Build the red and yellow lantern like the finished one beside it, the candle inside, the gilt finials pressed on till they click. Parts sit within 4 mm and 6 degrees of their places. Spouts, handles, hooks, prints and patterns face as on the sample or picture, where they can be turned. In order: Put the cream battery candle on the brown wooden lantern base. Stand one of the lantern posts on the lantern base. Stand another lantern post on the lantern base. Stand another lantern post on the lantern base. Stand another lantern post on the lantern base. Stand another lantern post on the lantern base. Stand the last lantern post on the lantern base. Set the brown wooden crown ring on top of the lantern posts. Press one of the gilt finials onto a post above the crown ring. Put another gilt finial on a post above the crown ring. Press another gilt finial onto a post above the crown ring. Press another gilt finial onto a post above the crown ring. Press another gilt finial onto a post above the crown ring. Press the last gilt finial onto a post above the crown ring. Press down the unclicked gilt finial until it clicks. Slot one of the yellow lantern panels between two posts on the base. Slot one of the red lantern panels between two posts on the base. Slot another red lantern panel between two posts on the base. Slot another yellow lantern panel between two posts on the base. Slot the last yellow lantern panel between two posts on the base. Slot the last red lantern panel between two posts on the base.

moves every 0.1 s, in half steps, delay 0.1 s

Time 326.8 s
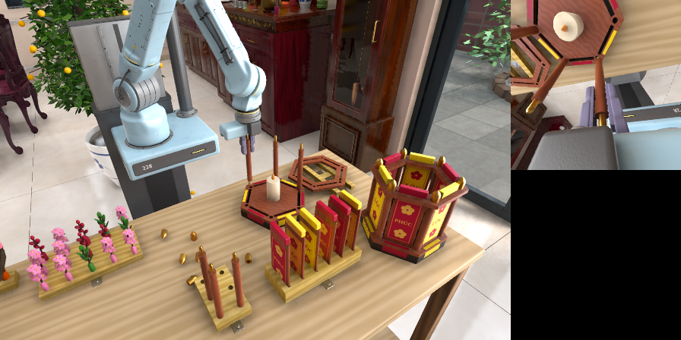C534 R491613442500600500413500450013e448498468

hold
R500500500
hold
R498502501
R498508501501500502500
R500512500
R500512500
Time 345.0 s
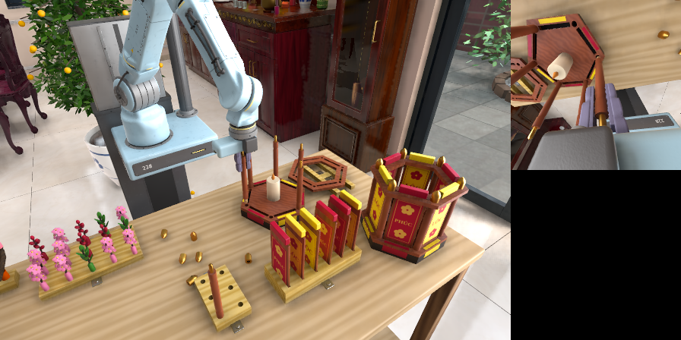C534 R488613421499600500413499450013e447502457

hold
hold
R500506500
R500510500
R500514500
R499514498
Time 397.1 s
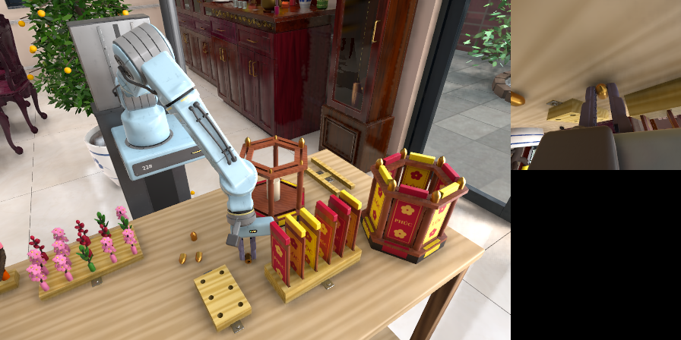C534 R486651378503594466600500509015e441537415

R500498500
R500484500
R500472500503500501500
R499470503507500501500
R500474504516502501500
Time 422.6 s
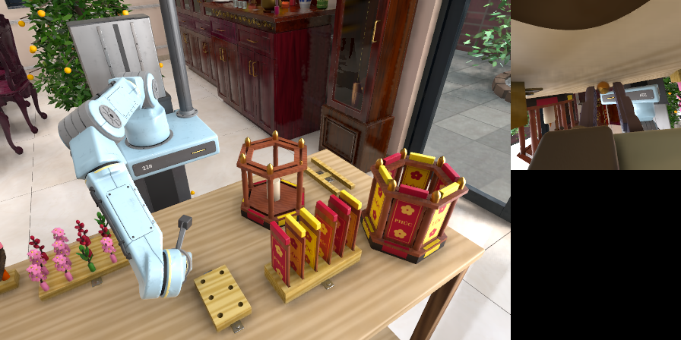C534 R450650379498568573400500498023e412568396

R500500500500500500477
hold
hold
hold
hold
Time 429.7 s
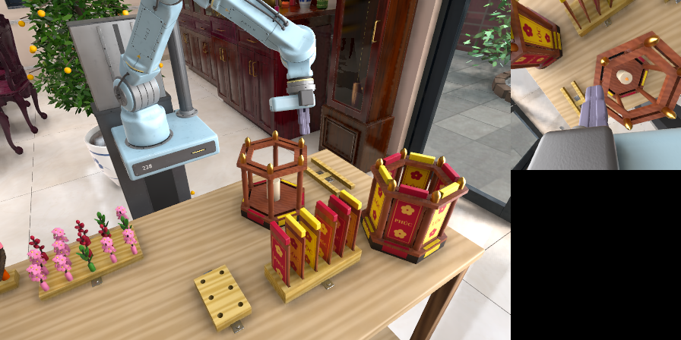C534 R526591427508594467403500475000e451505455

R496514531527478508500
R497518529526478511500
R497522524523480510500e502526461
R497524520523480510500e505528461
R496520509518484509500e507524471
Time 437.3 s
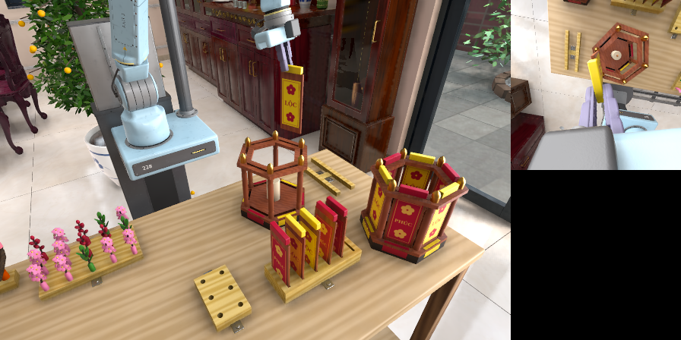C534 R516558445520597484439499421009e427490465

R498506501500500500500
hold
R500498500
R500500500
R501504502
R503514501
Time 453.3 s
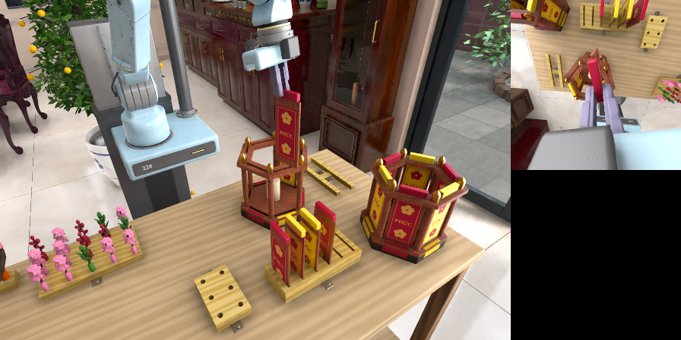C534 R507556409515598485433499426009e425494453

R431514536500488500500
R451522523500490500500
R472520515
R488514507
hold
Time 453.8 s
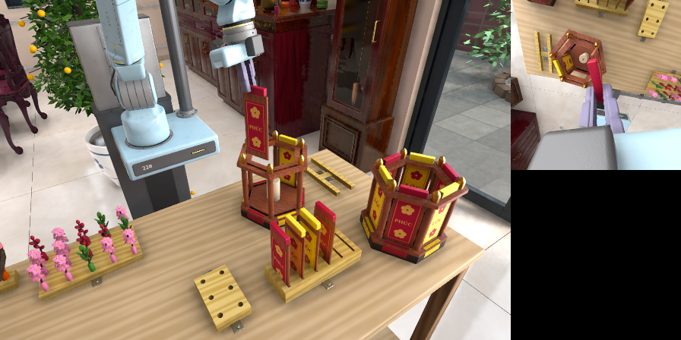C534 R494559416516598487439499421009e416489462

hold
hold
R500506500
R502514499500498500500e498504488
R502526499
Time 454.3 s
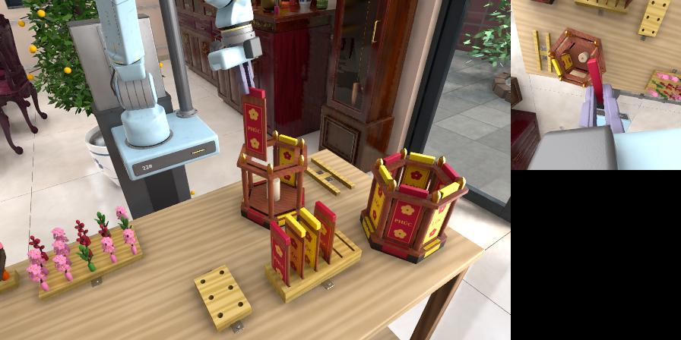C534 R493560416516598487439499421009e416489460

R499536498
R500536500
R500524500
R500512500
R500504500
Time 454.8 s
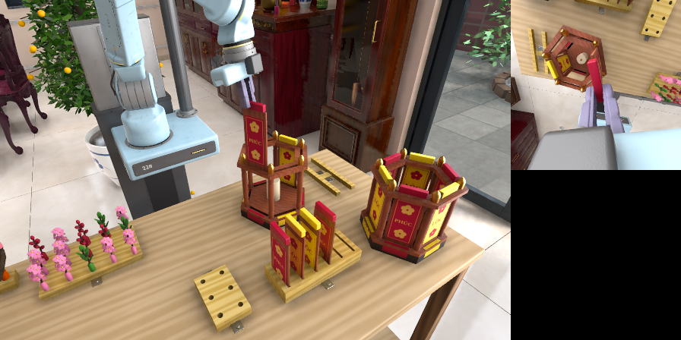C534 R494568416516598487440499420009e417490458

hold
hold
R500520500
R500544500
R500562500
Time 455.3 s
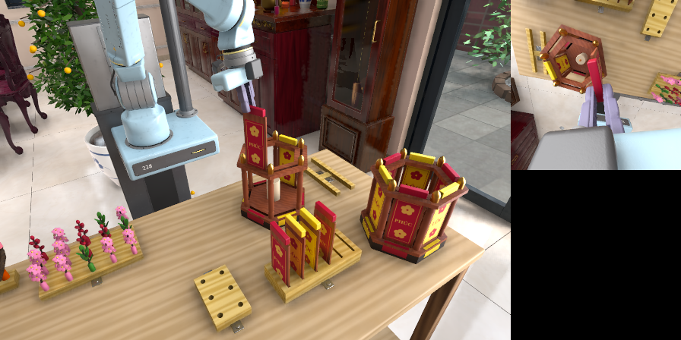C534 R494573416516598487440499420009e418491456

R500574500
R500580500
R500582500
R498578501
R498570501
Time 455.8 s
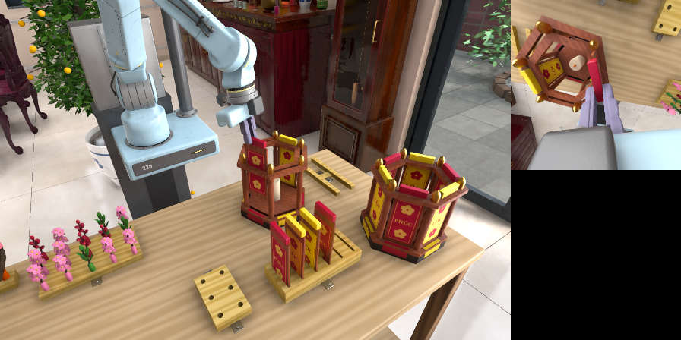C534 R493594416516598487440500420009e424496448

R500554500
R500540500
R500524500
R498516501
R500516500
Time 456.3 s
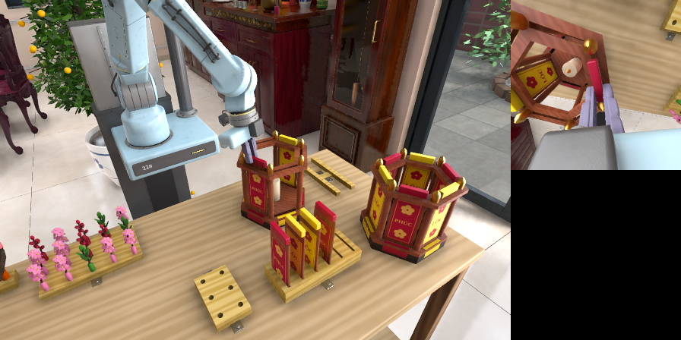C534 R493604416516598487440500420009e428500445

R500516500
R500510500
hold
hold
R500504500
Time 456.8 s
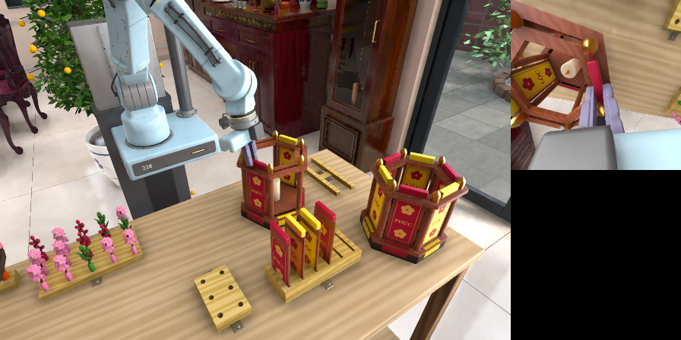C534 R493606416516598487440499420009e429500445

R500502500500500500510
R500500500500500500508
hold
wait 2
R504496503
R505490504
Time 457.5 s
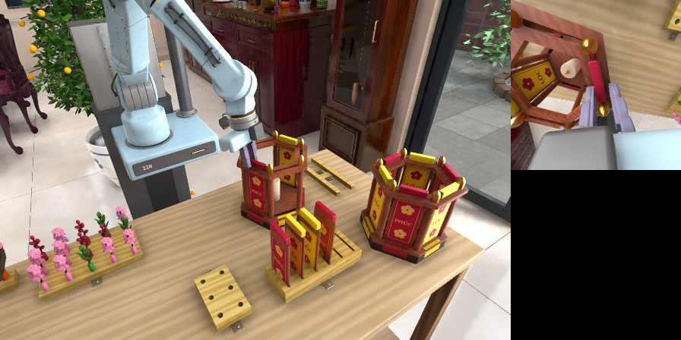C534 R493606416516598487440499420017e429500445

R502472504e486492503
R502458499500502500505
R510456488503504501500
R523462479503508501500
R539470459501514502500
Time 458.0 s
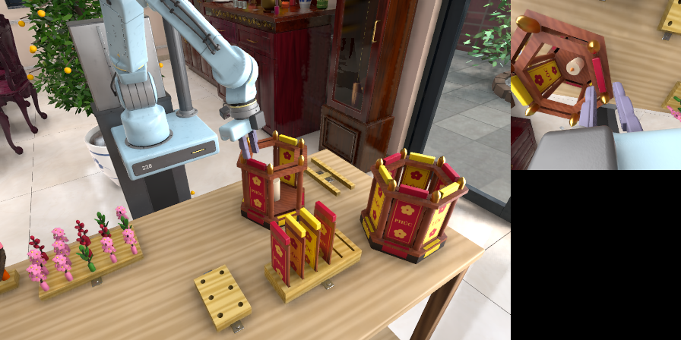C534 R496597415515598488438500421022e427499446

R556476443501516502500
R567488431504518503500
R570498427504520503500
R571506429501518502500
R571510429501518502500
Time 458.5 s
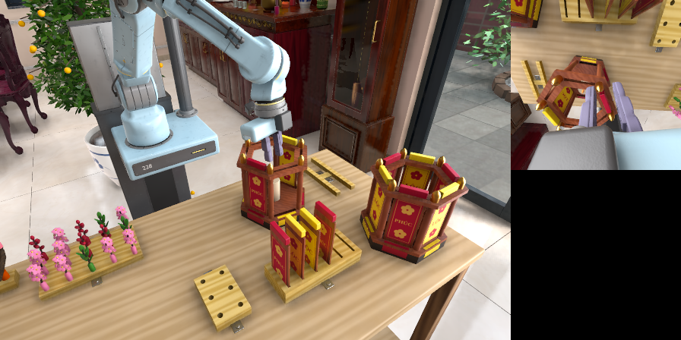C534 R512593399511599488426500433022e441511437

R568516428501520502500
R566520431501520502500
R560526441503516501500
R549530451502514499500
R533530464500512500500
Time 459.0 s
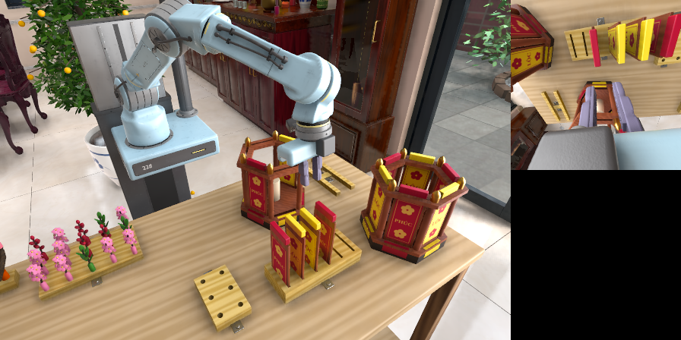C534 R529598381507599488416500446022e460535429

R516526483500508500500
R505514493
R501504497
hold
hold
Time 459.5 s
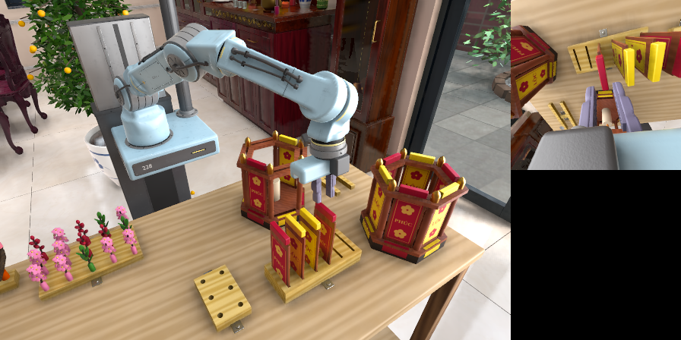C534 R533603377506599488413500450022e463540428

R499516498
R497534499500500500495
R496536500
R496528500
R495518498498500501500
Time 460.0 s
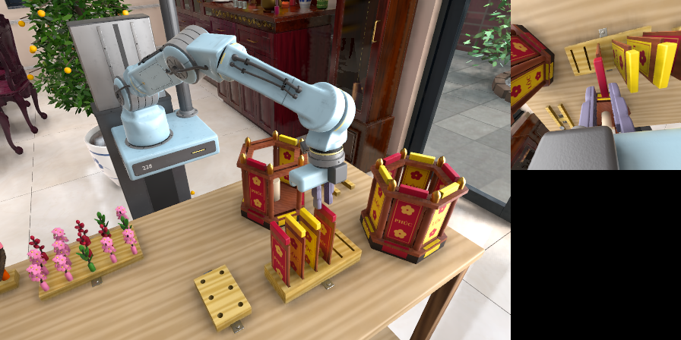C534 R532609377506599488413500450017e462541427

R495510496
hold
R497500499500500500482
hold
hold
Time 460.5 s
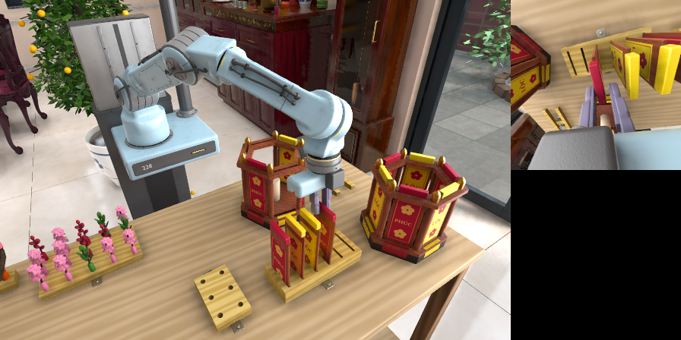C534 R531611377506599488413499450014e462541427

hold
hold
hold
hold
R500494500
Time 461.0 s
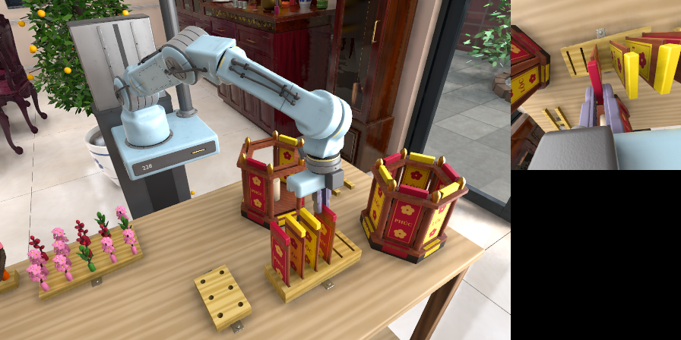C534 R531611377506599488413499450009e462541427

R500488500
R500478500501500497500
R500470500e492490497
R500460500e493490499
R501452502
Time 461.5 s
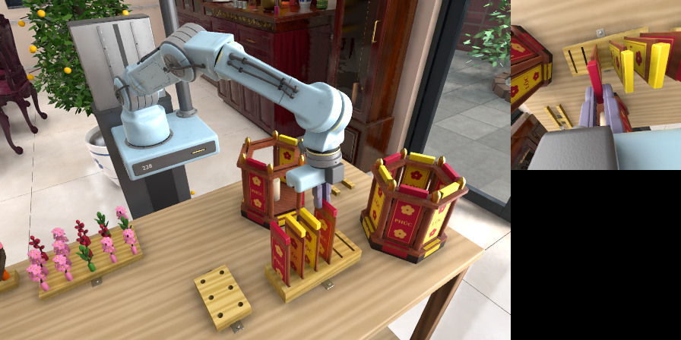C534 R531605377506599488413499450009e461539427

R502452512500504500500
R504452525500512500500
R505444540500518500500
R506430551501522502500
R506422562501524502500
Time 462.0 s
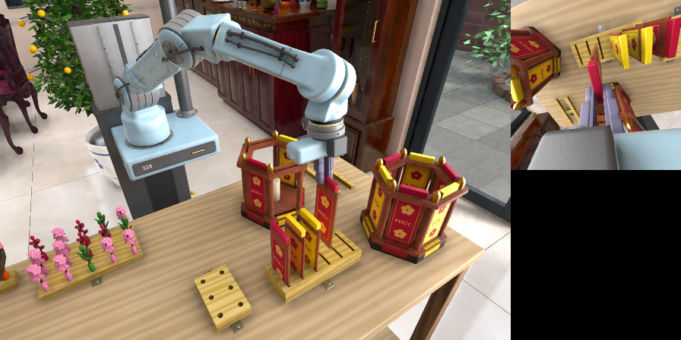C534 R532591383505599487409500459009e461530434

R506420567500526500500
R501422567500526500500
R499424571501526502500
R496426574501526502500
R494428578500526500500
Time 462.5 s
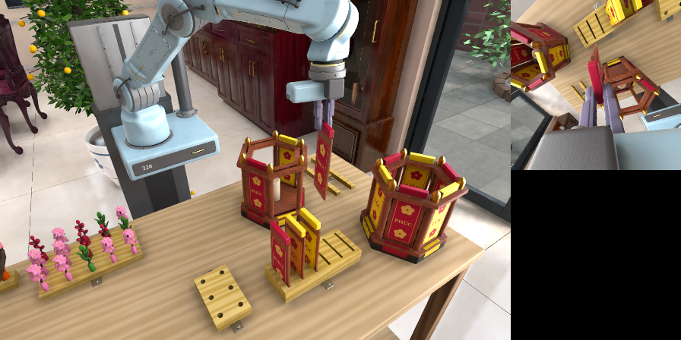C534 R532569402501599486401499483009e459516448

R488438581500528500500
R484450581500526500500e473454544
R479470579500522500500
R478492566501518502500
R484510547503514501500
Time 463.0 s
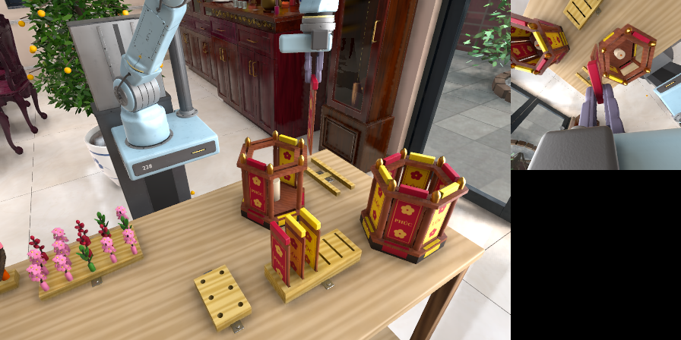C534 R528556423498599485400499507009e452504460

R491518525502510499500
R495514507
hold
hold
hold
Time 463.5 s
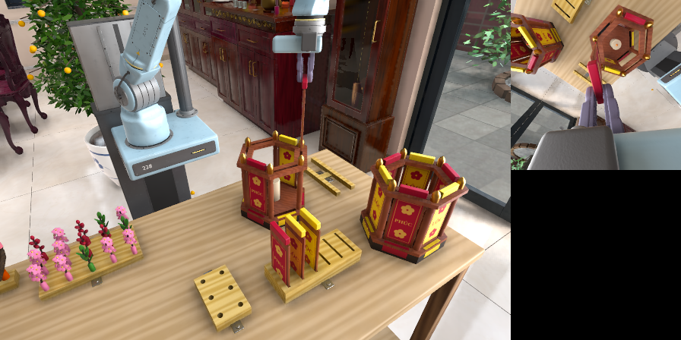C534 R526559428498599486401500513009e451502462

R502508499
R503516496
R501528497499500503500
R500538500
R501534502500500500500
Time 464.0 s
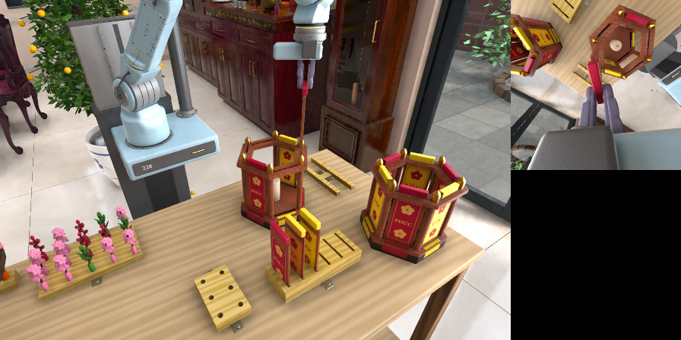C534 R527565428497599486401498513009e452503461

R500526500
R499512498
R500504500
hold
hold
R500520500
